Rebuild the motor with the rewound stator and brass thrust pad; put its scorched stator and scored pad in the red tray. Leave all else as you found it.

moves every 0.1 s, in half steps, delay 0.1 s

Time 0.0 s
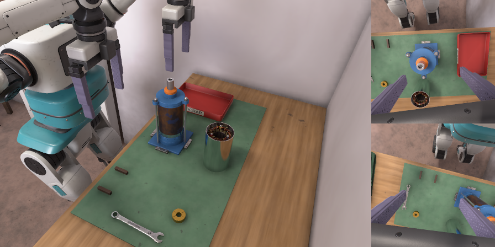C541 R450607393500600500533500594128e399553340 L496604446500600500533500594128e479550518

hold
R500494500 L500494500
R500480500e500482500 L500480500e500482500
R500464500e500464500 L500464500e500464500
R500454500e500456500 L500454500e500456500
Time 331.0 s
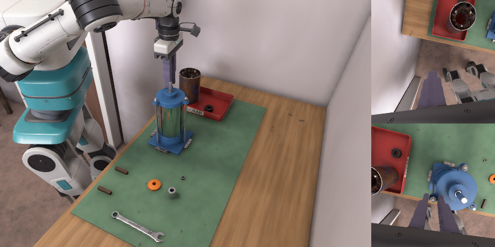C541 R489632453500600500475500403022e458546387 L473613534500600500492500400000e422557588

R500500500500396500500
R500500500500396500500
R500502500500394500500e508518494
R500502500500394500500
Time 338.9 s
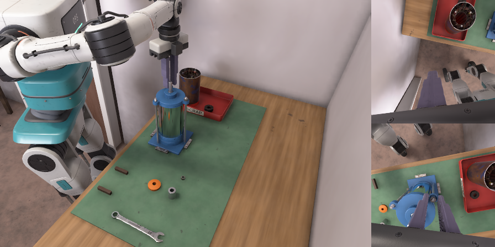C541 R489632453500600500562500579022e463561382 L473613534500600500492500400000e422557588

R500500500500394500500
R502500500500396500500
R500500500498396500500e502508502
R500500500500394500500
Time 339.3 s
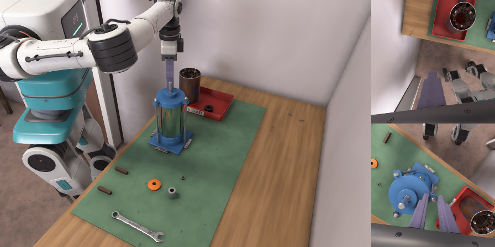C541 R489632453500600500487500599022e464565382 L473613534500600500492500400000e422557588

R498500500500394500500
R500502500500402500500
R500500500500440500500
R500500500500478500500
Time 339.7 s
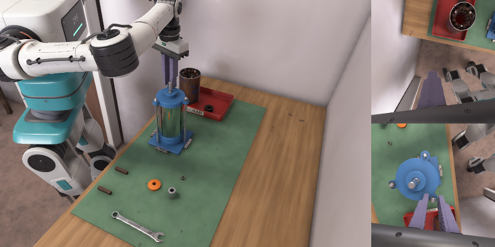C541 R489632453500600500423500564022e465567382 L473613534500600500492500400000e422557588

hold
R500500500500500500478
hold
hold
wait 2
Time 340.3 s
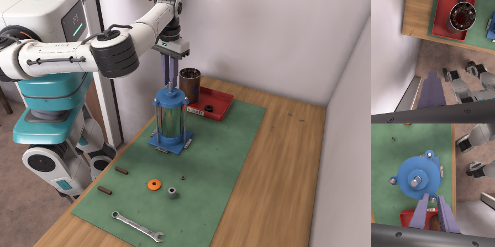C541 R489632453500600500421500561022e465568382 L473613534500600500492500400000e422557588

hold
R500500500500508500500
R500500500500548500500e498488502
R500500500500588500500
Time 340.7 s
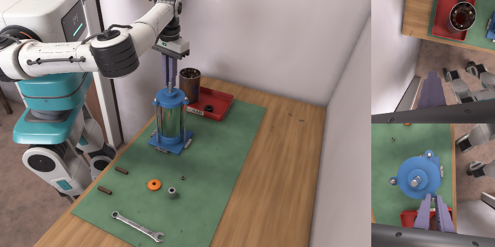C541 R489632453500600500422500563012e465568382 L473613534500600500492500400000e422557588

R500500500500606500500
R500500500500610500500
R500500500500610500500
R500500500500610500500e496480504
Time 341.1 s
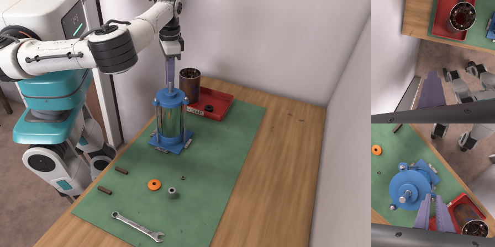C541 R489632453500600500485500599012e464565382 L473613534500600500492500400000e422557588

R500500500500610500500
R500500500500610500500
R500500500500610500500
R500500500500610500500
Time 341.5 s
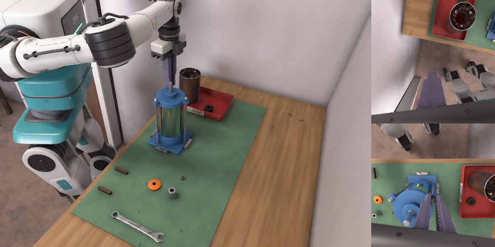C541 R489632453500600500564500577012e463561382 L473613534500600500492500400000e422557588

R500500500500610500500e494478506
R500500500500610500500
R500500500500610500500
R500500500500608500500
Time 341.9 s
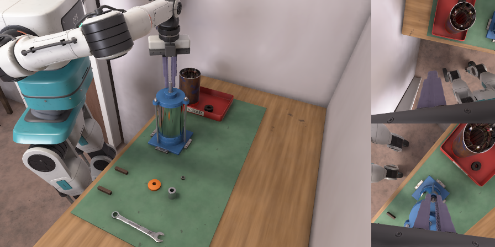C541 R489632453500600500600500504012e462557383 L473613534500600500492500400000e422557588

R500500500500608500500e492476506
R500500500500610500500
R500500500500610500500
R500500500500610500500
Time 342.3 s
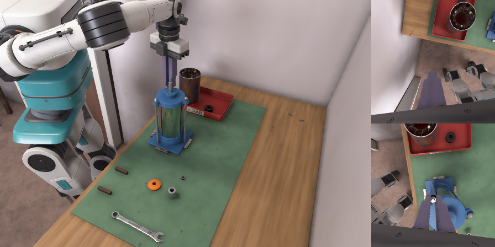C541 R489632453500600500570500429012e461553384 L473613534500600500492500400000e422557588

R500500500500610500500
R500500500500610500500e490474510
R500500500500610500500
R500500500500610500500
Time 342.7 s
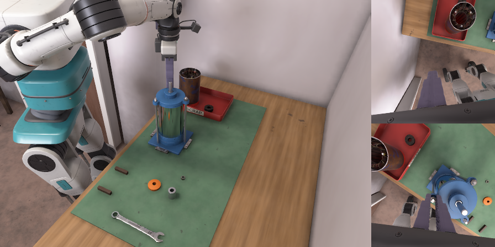C541 R489632453500600500494500400012e459548386 L473613534500600500492500400000e422557588

R500500500500610500500
R500500500500610500500e485470519
R500500500500610500500
R500500500500602500510
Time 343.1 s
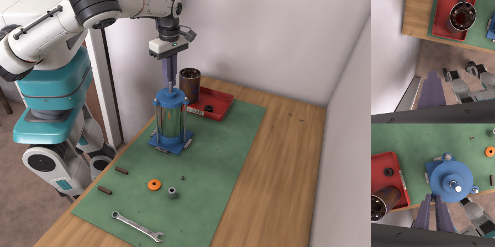C541 R489632453500600500422500438012e456542389 L473613534500600500492500400000e422557588

R500500500500562500500
R500500500500522500500
hold
hold
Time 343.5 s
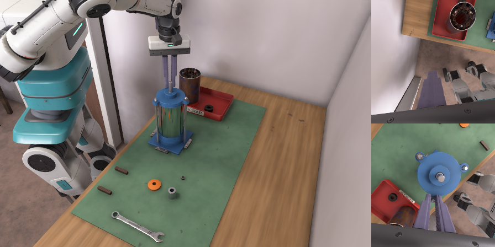C541 R489632453500600500402500483013e454539391 L473613534500600500492500400000e422557588

hold
hold
hold
R500500500500454500500
R500500500500410500500
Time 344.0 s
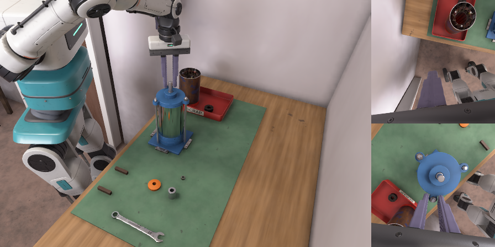C541 R489632453500600500402500478022e454539391 L473613534500600500492500400000e422557588

R500500500500396500500
R500500500500394500500
R500500500500394500500
R500500500500396500500
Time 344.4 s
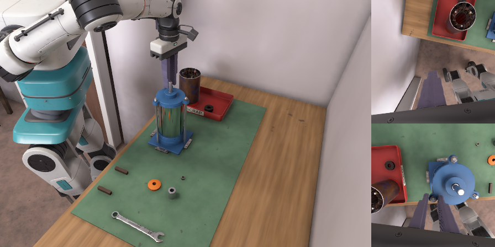C541 R489632453500600500447500415022e457545388 L473613534500600500492500400000e422557588

R500500500500394500500e508518492
R500500500500394500500
R500502500500396500500
R500502500500394500500
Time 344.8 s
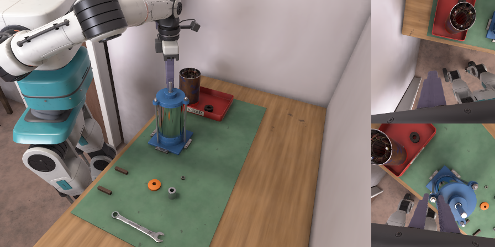C541 R489632453500600500525500403022e460550386 L473613534500600500492500400000e422557588

R500500500500394500500
R500500500500394500500
R500500500500394500500e504514494
R500500500500396500500
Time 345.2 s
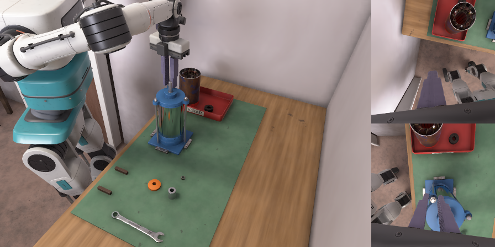C541 R489632453500600500587500451022e462555384 L473613534500600500492500400000e422557588

R500498500500396500500
R500500500500394502500
R500502500500394502500
R500502500500394500500e504512498
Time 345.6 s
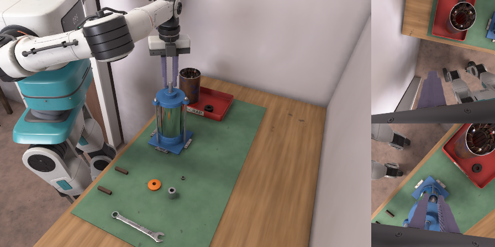C541 R489632453500600500596500529022e463559383 L473613534500600500492500400000e422557588

R500500500500394500500
R500498500500394500500
R500500500500396500500
R500500500500396500500
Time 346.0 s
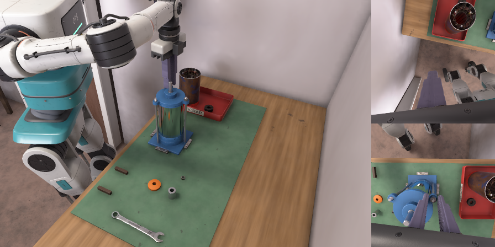C541 R489632453500600500546500589022e464562382 L473613534500600500492500400000e422557588

R500502500500394500500e502510500
R500500500500394500500
R500500500500394500500
R500500500500402500500
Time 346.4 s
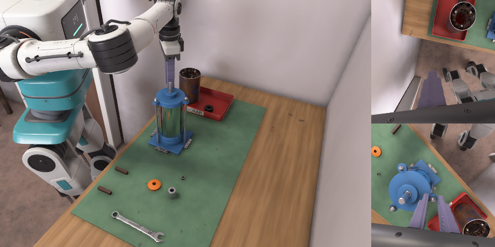C541 R489632453500600500468500595022e464565382 L473613534500600500492500400000e422557588

R500500500500440500500
R500500500500480500500
hold
R500500500500500500478
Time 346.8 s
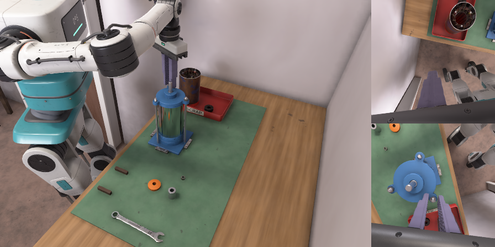C541 R489632453500600500435500576022e465567382 L473613534500600500492500400000e422557588

hold
hold
hold
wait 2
R500500500500508500500
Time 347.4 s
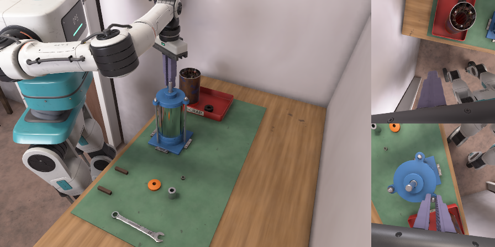C541 R489632453500600500435500576012e465567381 L473613534500600500492500400000e422557588

R500500500500544500500
R500500500500584500500e498484504
R500500500500602500500
R500500500500604500500
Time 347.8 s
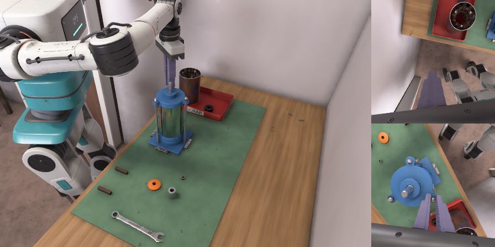C541 R489632453500600500464500593012e464566382 L473613534500600500492500400000e422557588

R500500500500606500500
R500500500500606500500e496482504
R500500500500606500500
R500500500500606500500
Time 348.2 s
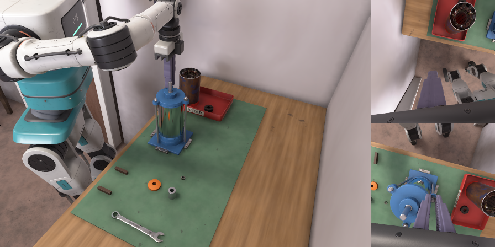C541 R489632453500600500542500591012e464563382 L473613534500600500492500400000e422557588

R500500500500606500500
R500500500500606500500
R500500500500604500500e494480504
R500500500500604500500
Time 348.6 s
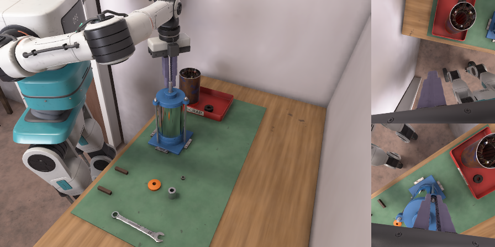C541 R489632453500600500595500532012e463560382 L473613534500600500492500400000e422557588

R500500500500606500500
R500500500500606500500
R500500500500606500500e492476508
R500500500500606500500
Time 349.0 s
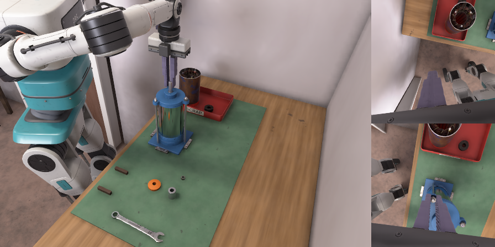C541 R489632453500600500589500454012e462556383 L473613534500600500492500400000e422557588

R500500500500606500500
R500500500500606500500
R500500500500604500500
R500500500500604500500e490474510
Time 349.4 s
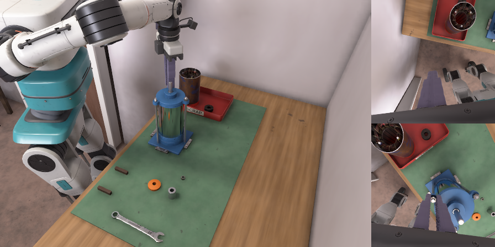C541 R489632453500600500528500404012e460551385 L473613534500600500492500400000e422557588

R500500500500606500500
R500500500500606500500
R500500500500606500500
R500500500500606500500
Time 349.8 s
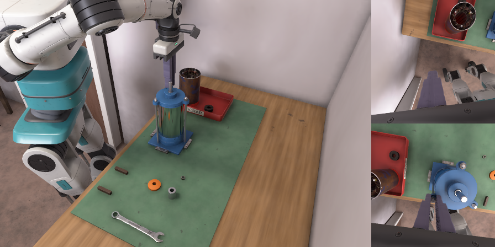C541 R489633453500600500451500413012e458546387 L473613534500600500492500400000e422557588

R500500500500606500500
R500500500500598500500e487472519
R500500500500560500500
hold
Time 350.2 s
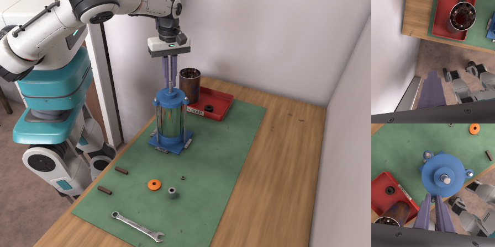C541 R489633453500600500404500473012e455540390 L473613534500600500492500400000e422557588

R500500500500504500500
hold
hold
R500500500500500500514
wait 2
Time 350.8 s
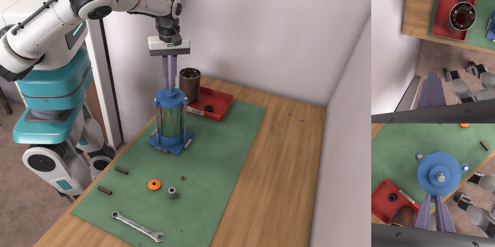C541 R489633453500600500402500482012e455539391 L473613534500600500492500400000e422557588

hold
hold
hold
R500478500
R500454498500498500500
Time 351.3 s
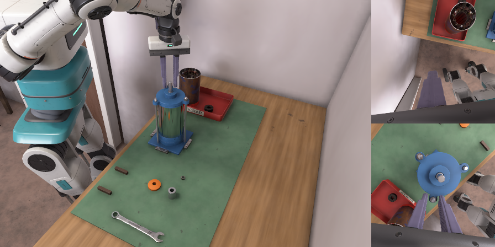C541 R489633453500600500402500482026e455540391 L473613534500600500492500400000e422557588

R502440490500486500500
R503438478500474500500
R507452472500468500500
R507474470500464502500
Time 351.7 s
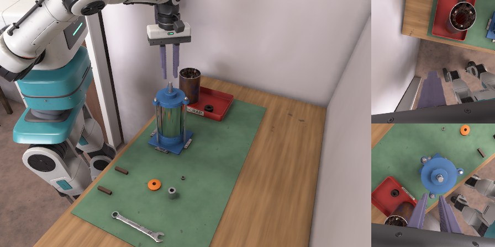C541 R489621450501600500404501472026e452536387 L473613534500600500492500400000e422557588

R507486472498464502500
R507492470498464500500
R507496470500464500500
R507500470500464500500
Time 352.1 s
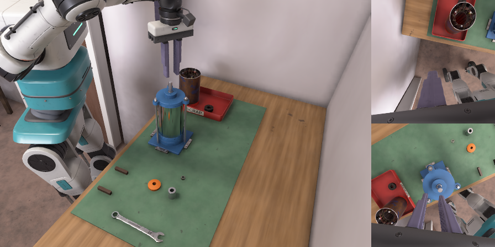C541 R491616444500600500415500447026e451538381 L473613534500600500492500400000e422557588

R507500470500464500500
R507500470500464500500
R505500472500464500500
R507502472500464500500
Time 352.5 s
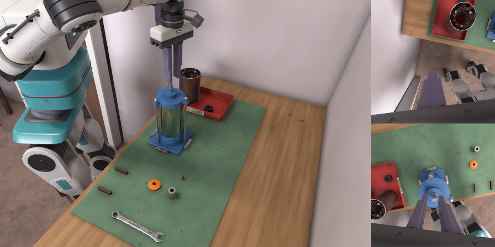C541 R492616437500600500433500425026e451541375 L473613534500600500492500400000e422557588

R507502470500464500500
R507504470500464500500
R507506470500464500500
R505510470500464500500e493510480
